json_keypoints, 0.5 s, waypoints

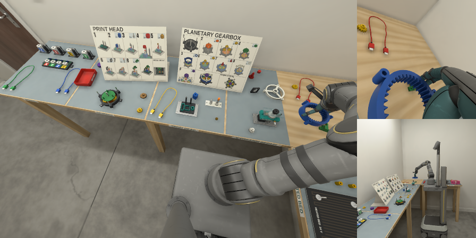R 423 -379 154, 0 -1 -100, 39 -92 1, 81, tips 14 -21 97, 18 99 99, 3 99 99. Base. Camera 2 170 686, 46 9 -89, 19 -98 0
{"arm": {"points": [423.1, -377.6, 273.8, 403.4, -332.5, 153.3, 442.7, -425.1, 154.2], "thumb": [13.9, -20.5, 97.2], "index": [17.8, 99.1, 98.6], "middle": [3.4, 99.1, 99.1]}, "base": [0.0, 0.0, 0.000]}

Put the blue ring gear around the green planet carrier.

{"arm": {"points": [380.5, -337.8, 292.6, 361.2, -291.1, 172.7, 400.6, -383.7, 172.6], "thumb": [11.8, -15.8, 99.2], "index": [17.1, 88.3, 102.9], "middle": [4.1, 94.7, 100.3]}, "base": [0.0, -1.0, 0.000]}
